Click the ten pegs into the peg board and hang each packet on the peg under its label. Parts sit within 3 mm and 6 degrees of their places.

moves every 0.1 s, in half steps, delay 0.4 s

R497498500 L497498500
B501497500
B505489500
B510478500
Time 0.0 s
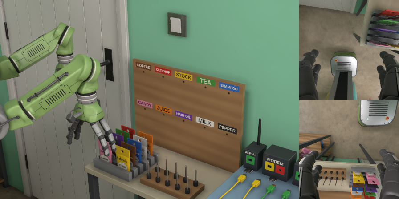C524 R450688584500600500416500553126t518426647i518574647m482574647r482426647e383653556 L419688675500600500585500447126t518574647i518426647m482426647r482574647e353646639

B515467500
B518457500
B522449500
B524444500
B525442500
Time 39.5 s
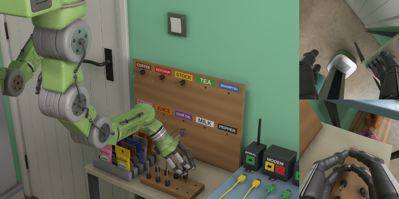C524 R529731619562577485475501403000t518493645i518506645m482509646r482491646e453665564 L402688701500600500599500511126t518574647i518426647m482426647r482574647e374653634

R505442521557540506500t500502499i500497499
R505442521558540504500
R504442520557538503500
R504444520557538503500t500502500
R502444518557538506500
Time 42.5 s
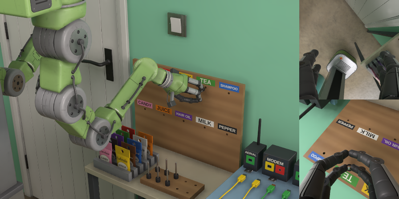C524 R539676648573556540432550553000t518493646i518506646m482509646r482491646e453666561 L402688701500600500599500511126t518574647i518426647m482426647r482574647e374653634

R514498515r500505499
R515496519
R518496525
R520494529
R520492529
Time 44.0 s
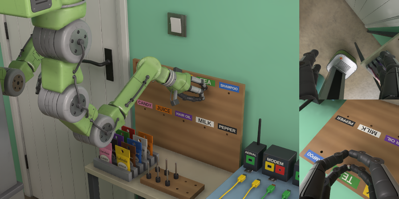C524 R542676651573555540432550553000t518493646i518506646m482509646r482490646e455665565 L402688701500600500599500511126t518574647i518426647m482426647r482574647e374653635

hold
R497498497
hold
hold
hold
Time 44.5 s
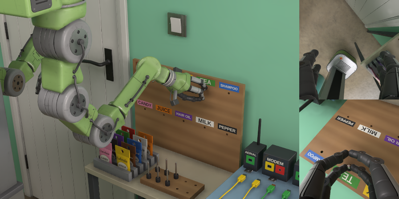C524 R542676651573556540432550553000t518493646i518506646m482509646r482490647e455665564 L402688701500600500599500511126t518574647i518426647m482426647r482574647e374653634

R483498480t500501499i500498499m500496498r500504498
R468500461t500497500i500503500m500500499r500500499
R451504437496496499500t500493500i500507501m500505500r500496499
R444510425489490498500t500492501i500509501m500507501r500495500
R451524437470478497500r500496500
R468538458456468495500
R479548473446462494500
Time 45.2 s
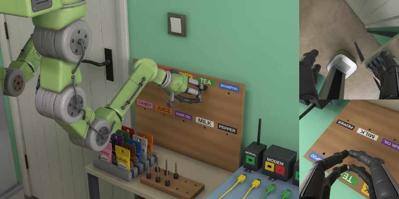C524 R536677644572556540432551552002t518490646i518509646m482510646r482488647e451666557 L402688701500600500599500511126t518574647i518426647m482426647r482574647e374653634

R480552474444462493500
R480550474444462493500
R479548473444460493500
R476546473444460493500
R476548473444462493500
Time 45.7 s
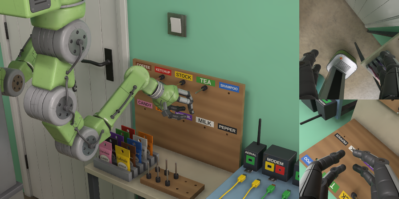C524 R527687633565567536426566510015t518485647i518516647m482515647r482484647e445666549 L402688701500600500599500511126t518574647i518426647m482426647r482574647e374653634

R477548474444462493500
R477550474444460493500
R477550474446460494500
R477550474446462494500
R477548474444462493500
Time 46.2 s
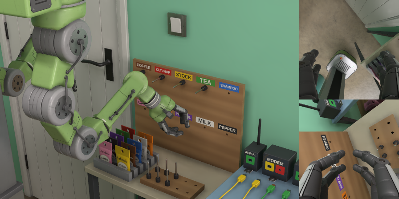C524 R522698627560577523434563459015t518485647i518516647m482515647r482484647e444665548 L401688701500600500599500511126t518574647i518426647m482426647r482574647e374653634

R477550474444460493500
R477548474446462494500
R477548474449464494500
R481538480459470495500
R486528485469478496500
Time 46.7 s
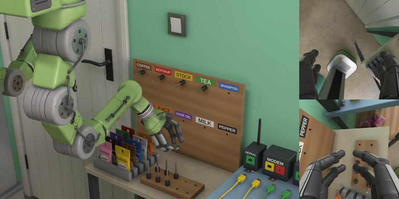C524 R516713619560580503463531412015t518485647i518516647m482515647r482484647e444665548 L401688701500600500599500511126t518574647i518426647m482426647r482574647e374653634

R494514492483488498500
hold
hold
hold
R499498499
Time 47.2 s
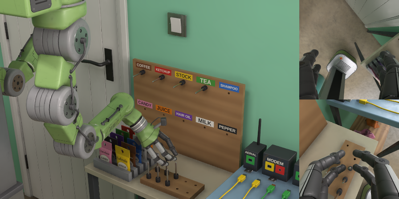C524 R512722615564576491486500401015t518485647i518516647m482515647r482484647e444665549 L401688701500600500599500511126t518574647i518426647m482426647r482574647e374653634

R499502499
R499518499
R501538499
R501556499
R500562500
R499560499
R499548499
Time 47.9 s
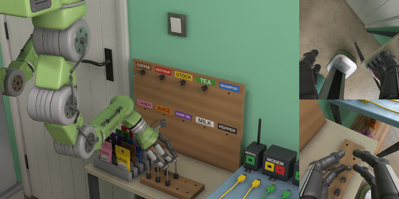C524 R512724615564576491486500401015t518485647i518516647m482515647r482484647e444665549 L401688701500600500599500511126t518574647i518426647m482426647r482574647e374653634

R499528499
hold
hold
R500498497
hold
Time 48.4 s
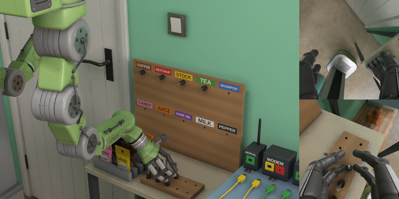C524 R513739615564576491486500401015t518485647i518516647m482515647r482484647e445668552 L402688701500600500599500511126t518574647i518426647m482426647r482574647e374653634

hold
R501500501
hold
hold
R500498497
hold
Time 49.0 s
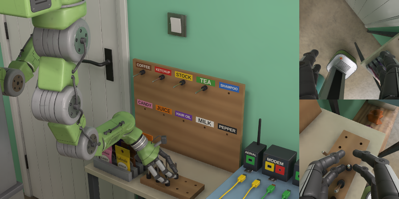C524 R513739615564577491486500401015t518485647i518516647m482515647r482484647e445668552 L401688701500600500599500511126t518574647i518426647m482426647r482574647e374653634

hold
Rt500505500i500495500m500495500r500505500
hold
Rt500506500i500495500m500494500r500505500
Rt500505500i500495500m500494500r500506500
Rt500505500i500495500m500494500r500505500
Rt500505500i500495500m500499500r500503500
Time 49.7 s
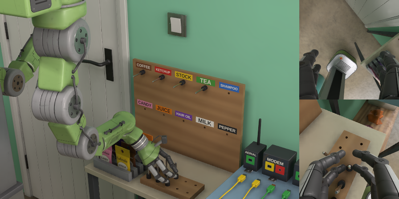C524 R513739615564577491486500401009t518488647i518513647m482513647r482487647e445668552 L401688701500600500599500511126t518574647i518426647m482426647r482574647e374653634

Rt500502500i500497500m500497499
Rt500503498i500495497m500492496r500508496
Rt500508495i500488494m500485493r500515493
Rt500513493i500482490m500478489r500521489
R499490499t500506497i500491496m500487495r500512495
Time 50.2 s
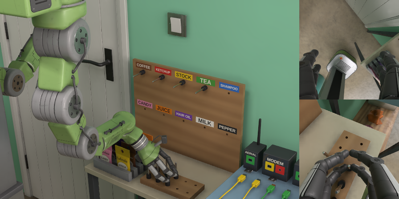C524 R513739615564577491486500401000t518494647i518508647m482510648r482490648e445668552 L401688701500600500599500511126t518574647i518426647m482426647r482574647e374653634

R499472499t500501500i500498499m500494498r500506498
R503442500503502500500t500500499
R507412501508506500500m500493497
R517406502523516502500
R531420504540528504500
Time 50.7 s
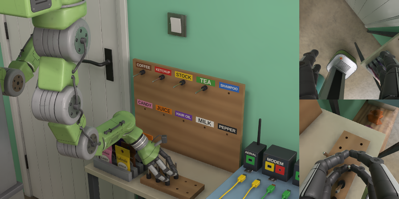C524 R513738615564577491486500401000t518495646i518506646m482508647r482491647e445668552 L402688701500600500599500511126t518574647i518426647m482426647r482574647e374653634

R546434506553536504500
R549440509555538504500
R547442508555538504500
R547444508557540503500t500502499
R546444506558540504500
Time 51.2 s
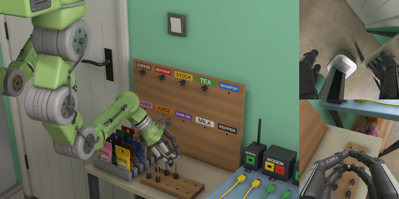C524 R519717616561579500469524408000t518493646i518507646m482509647r482491647e444665548 L401688701500600500599500511126t518574647i518426647m482426647r482574647e374653634

R544444508558538504500
R544442508558538504500t500503499
R546444509557540503500i500497498
R546444509557540503500
R544444508558538504500i500497499
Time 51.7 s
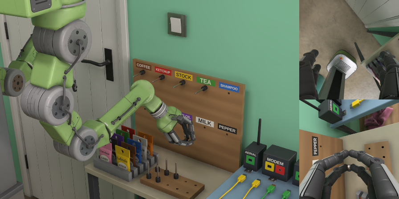C524 R531702619561577519441560446000t518493646i518507646m482509647r482491647e444666548 L402688701500600500599500511126t518574647i518426647m482426647r482574647e374653634

R544444508558538504500
R544444508558540504500
R546446512555538504500
R551444519555538504500
R550456529544530502500
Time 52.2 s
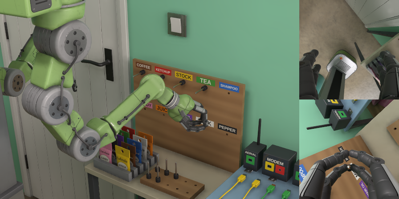C524 R542689622567567533430571498000t518494646i518507646m482509647r482491647e446666549 L402688701500600500599500511126t518574647i518426647m482426647r482574647e374653634

R543472536526518502500
R528488531510506501500
hold
hold
hold
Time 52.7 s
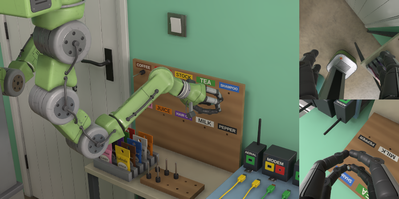C524 R555676629576553537435558550000t518494646i518507646m482509647r482491647e454666556 L402688701500600500599500511126t518574647i518426647m482426647r482574647e374653634

hold
hold
hold
R505500507
R509500511
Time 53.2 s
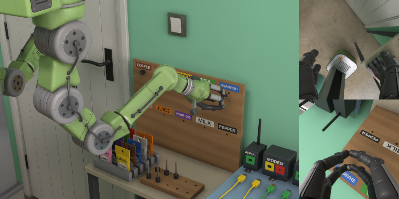C524 R557676631576553538435557550000t518494646i518507646m482509647r482491647e455666557 L401688701500600500599500511126t518574647i518426647m482426647r482574647e374653634

R509500511
R506500508
R506498508
R508498510
R508498512
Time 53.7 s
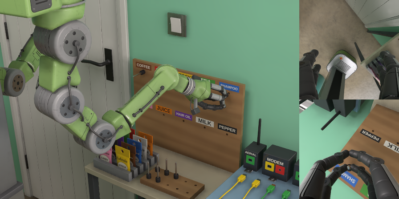C524 R558676632576553538435557550000t518494646i518507646m482509647r482491647e456666558 L402688701500600500599500511126t518574647i518426647m482426647r482574647e374653634

R509498514
R512496519
R515496522
R520496529
R521496530
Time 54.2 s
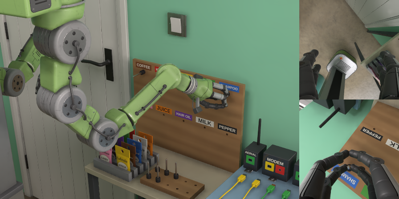C524 R560676635576553538435557550000t518494646i518507646m482508647r482491647e459665561 L401688701500600500599500511126t518574647i518426647m482426647r482574647e374653634

R521494530
R520494529
R514494521
R509496511
R503498503
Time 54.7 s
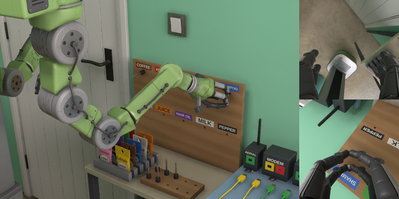C524 R561676636576553537435557551000t518494646i518507646m482509646r482491646e461664563 L401687699500600500599499511126t518574647i518426647m482426647r482574647e374653634

R497498497
R497498497
hold
hold
R485496481m500494498
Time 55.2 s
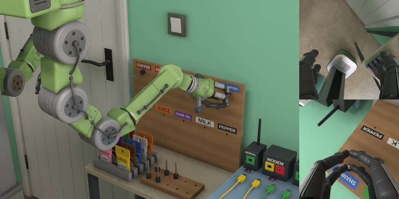C524 R561676636576553538435557550000t518494646i518507646m482508647r482490647e459665562 L401688701500600500599500511126t518574647i518426647m482426647r482574647e374653635

R470492462t500499500i500499499m500497498r500504498
R449482440493496499500t500494501i500505500m500502499r500498499
R437474432484490499500t500491501i500508501m500506499r500494499
R441500452466478499500i500508501m500507500r500493500
R452536481450468498500
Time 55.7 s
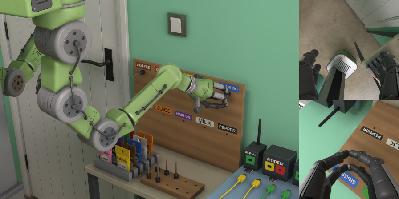C524 R559676633576553538435557550000t518494646i518507646m482509647r482491647e457666559 L402688701500600500599500511126t518574647i518426647m482426647r482574647e374653634

R462560501439462499500
R465564506436462499500m500501500
R463564505439462499500
R460562502439462499500
R459560501439462499500
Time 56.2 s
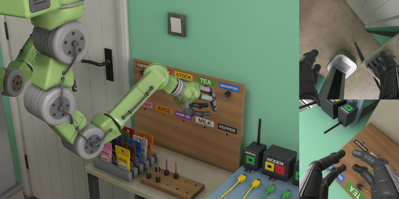C524 R545680623569564534429569515014t518485647i518515647m482516647r482485646e449666552 L401688700500600500599500511126t518574647i518426647m482426647r482574647e374653634

R459560504439460499500
R461562505441460500500
R462564503439462499500
R462564503439462499500
R461564505439462499500
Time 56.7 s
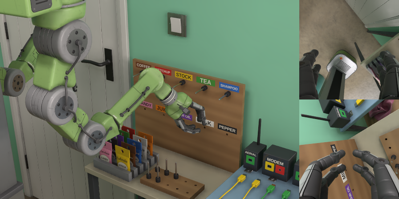C524 R537695624562576519434564460015t518485647i518515647m482516647r482484647e450665554 L402688701500600500599500511126t518574647i518426647m482426647r482574647e374653634

R461562505442462499500
R462560503442462499500
R469550502452470500500
R476536503466478499500
R486520501483488501500
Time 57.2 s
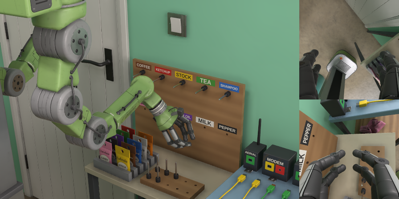C524 R526713625560580495460525412015t518485647i518515647m482516647r482484647e451664561 L402688701500600500599500511126t518574647i518426647m482426647r482574647e374653634

R494506497
hold
hold
R500518497
R500540500
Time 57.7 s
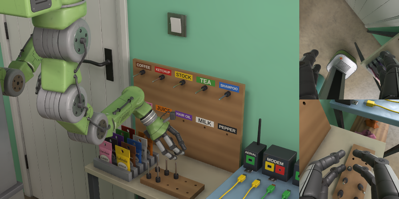C524 R521722626562577484476500403015t518485647i518515647m482516647r482484647e451663565 L401688701500600500599500511126t518574647i518426647m482426647r482574647e374653634

R500558500
R500562500
R500560497
R500548497
R500528497
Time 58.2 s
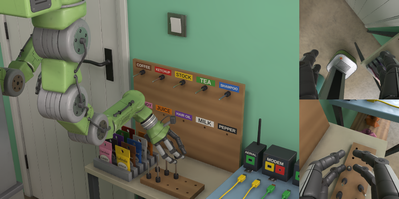C524 R521728626562577484475500403015t518485647i518515647m482516647r482484647e452664566 L401688701500600500599500511126t518574647i518426647m482426647r482574647e374653634

hold
hold
hold
Rt500505500i500495500m500495500r500505500
hold
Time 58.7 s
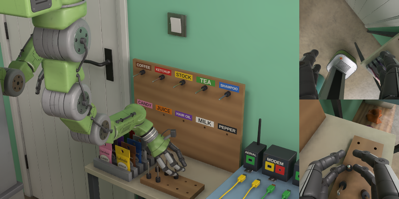C524 R521739625562577484476500403015t518485647i518515647m482516647r482484647e453666568 L401688701500600500599500511126t518574647i518426647m482426647r482574647e374653634

Rt500505500i500495500r500505500
Rt500505500i500495500m500495500r500505500
Rt500505500i500495500m500495500r500505500
Rt500505500i500495500m500495500r500505500
Rt500501499i500498499m500497499r500503499
Rt500504497i500492496m500491496r500509496
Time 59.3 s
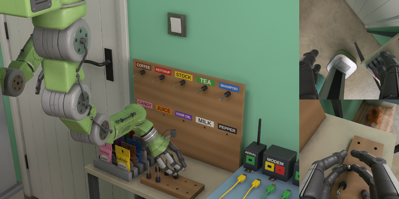C524 R521739626562577485476500403004t518491647i518510647m482511647r482490647e453666568 L401688701500600500599500511126t518574647i518426647m482426647r482574647e374653634

Rt500509495i500486492m500485492r500516492
Rt500512493i500482490m500480489r500520489
R499490499t500506498i500491496m500489495r500511495
R499470499t500501500i500498499m500496498r500505498
R499442499t500500499i500499499
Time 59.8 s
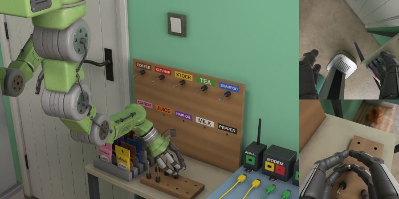C524 R521739625562577485476500403000t518494646i518506646m482509647r482491647e453666568 L401688701500600500599500511126t518574647i518426647m482426647r482574647e374653634

R499414499t500500499r500505498
R490404508510508501500t500501499i500498499
R474412525524522506500
R460434542539534511500
R450462552549540512500
